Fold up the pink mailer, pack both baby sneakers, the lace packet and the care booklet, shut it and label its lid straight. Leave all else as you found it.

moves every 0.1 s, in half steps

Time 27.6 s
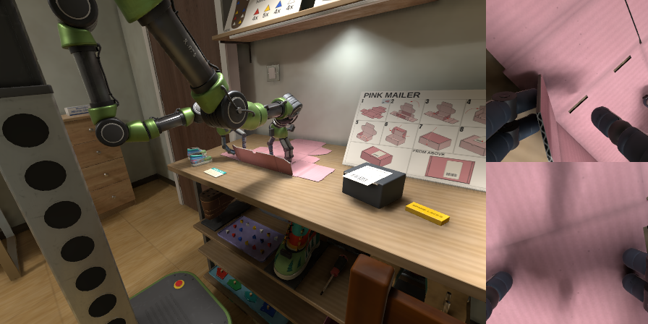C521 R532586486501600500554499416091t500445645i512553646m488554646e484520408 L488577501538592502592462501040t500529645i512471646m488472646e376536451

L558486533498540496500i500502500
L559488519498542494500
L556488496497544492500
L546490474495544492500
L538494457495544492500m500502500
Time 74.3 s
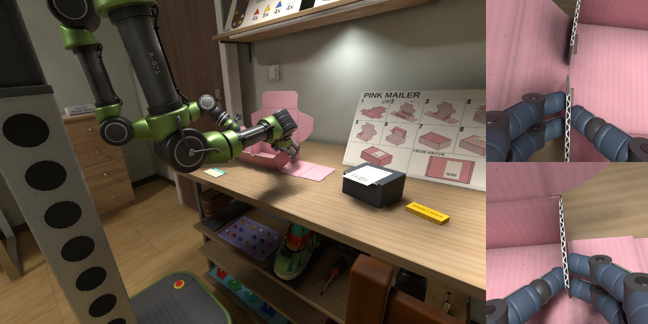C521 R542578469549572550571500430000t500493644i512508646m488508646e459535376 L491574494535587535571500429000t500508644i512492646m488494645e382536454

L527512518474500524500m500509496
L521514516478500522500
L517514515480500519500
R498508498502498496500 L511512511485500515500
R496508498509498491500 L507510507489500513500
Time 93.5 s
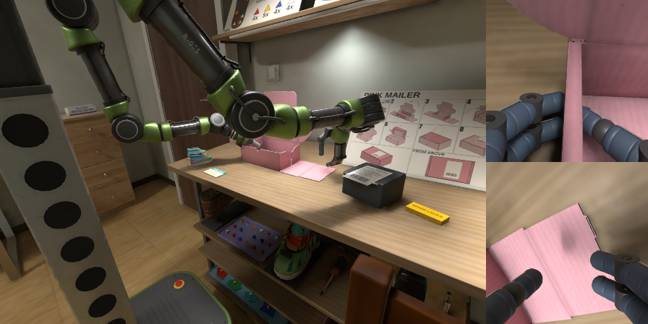C521 R569577442487593536532538413040t500471645i512528647m488528647e500520383 L509582510554563556568505427004t500514643i512491645m488492644e389535457

R510536495498506500500
R502510500
hold
hold
hold
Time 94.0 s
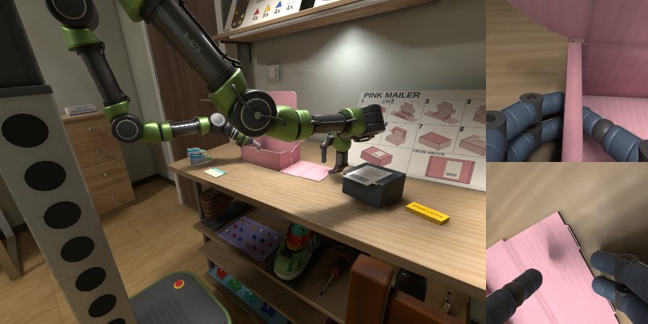C521 R570581440488593535529537412040t500471645i512528647m488528647e501519383 L509582510554563556568505427004t500514643i512491645m488492644e389535457

hold
R504506502
R504510504502498500500
R504518504
R502522506500500500500
R497518508
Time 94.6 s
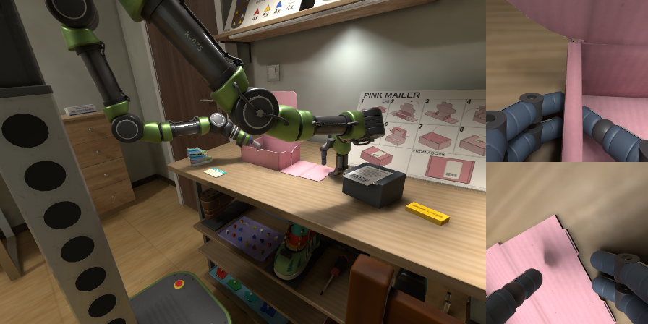C521 R570584441488593536530538412040t500471645i512528647m488528647e502518383 L509582510554563556568506427004t500514643i512491645m488492644e389535457

R491512511500498500500
R487506517
R482506521i500501500
R484504519
R487504513 Lt500490496i500509497m500508498
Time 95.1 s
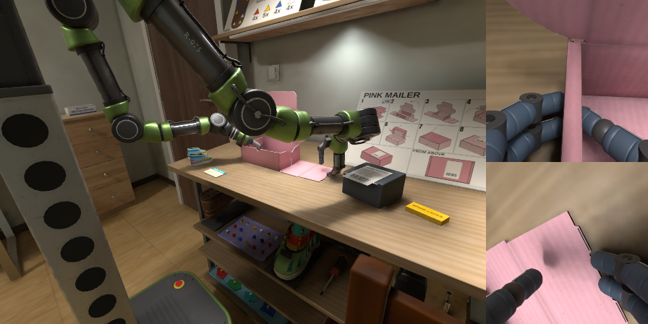C521 R569584443489593536531537413043t500471645i512528647m488534647e501519384 L509582510554563556568506427004t500513643i512491645m488492644e389535457

R489502507m500493500
R490498505m500491499
R492492505m500489499
R492486505m500487498
R491478507500502502500m500484498
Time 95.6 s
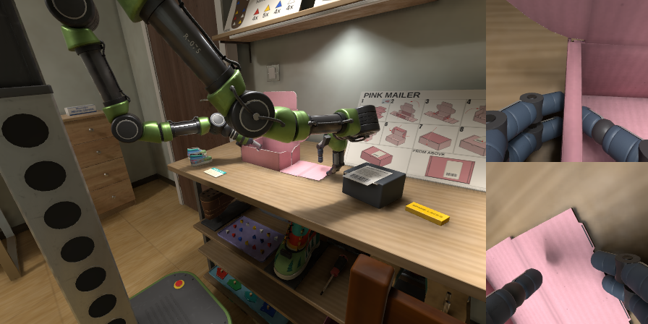C521 R568581444488593536532537413045t500471645i512528647m488537648e499520384 L509582510554563555568506427004t500513643i512491645m488492645e389535457

R489474509m500483497
R487472513m500481497
R483470517m500480496
R478470522502500504500m500478496
R478472522502498504500m500477495
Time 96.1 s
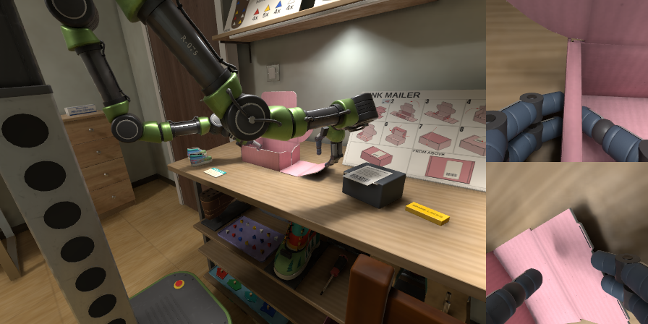C521 R566574445489593535532536412044t500471645i512528647m488536647e497521384 L509582510554563556568506427004t500513643i512491645m488492645e389535457

R485484515m500476495
R498500502502502504500m500475495
R511514491m500476495
R521524484
R526528480
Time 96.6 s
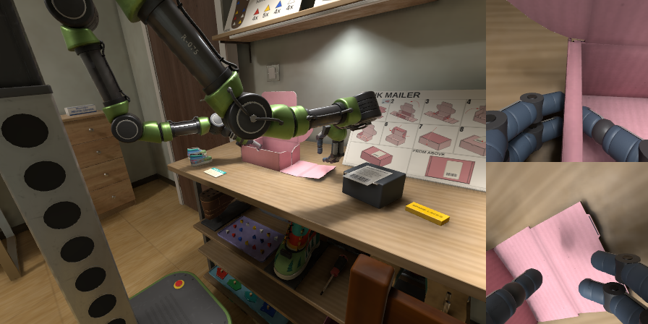C521 R568574443487593535531537413033t500471645i512528647m488513643e498521384 L509582510554563556569506427004t500514643i512492645m488493645e389535457

R528528478502502500500m500500501
R521518484m500513504
R511510493500502500500m500516504
Rm500512502
Rm500507501
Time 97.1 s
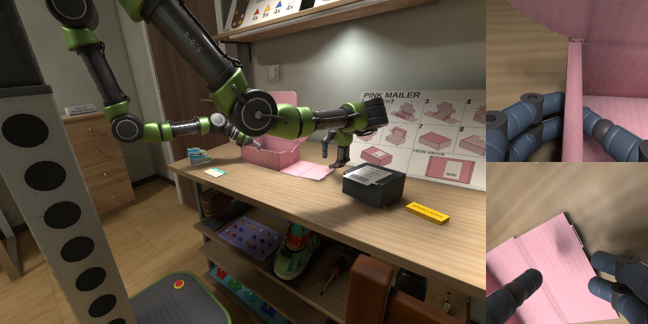C521 R571577440488593536530538413039t500471645i512528647m488526646e501519383 L509582510554563556569506427004t500514643i512492645m488493645e389535457

hold
R500504502
R500522504
R500540504
R500546506
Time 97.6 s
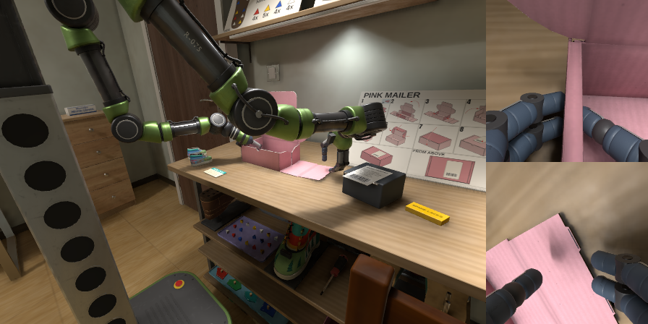C521 R570581441488593536530538412040t500471645i512528647m488528647e501519383 L509582510554563556569506427004t500514643i512492645m488493645e389535457

R500538506
R497524508
R491512511
R485506517500498500500
R480504522
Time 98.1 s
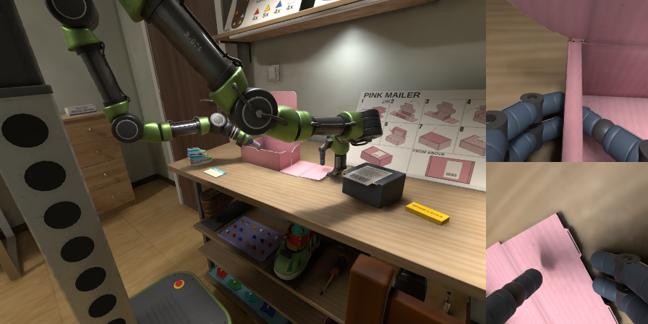C521 R569584442488593536531538413041t500471645i512528647m488530646e501519384 L509582510554563556569506427004t500514643i512492645m488493645e389535457

R484504519
R487504513
R489502509m500493500
R489496507m500491500
R491492507500502502500m500488499
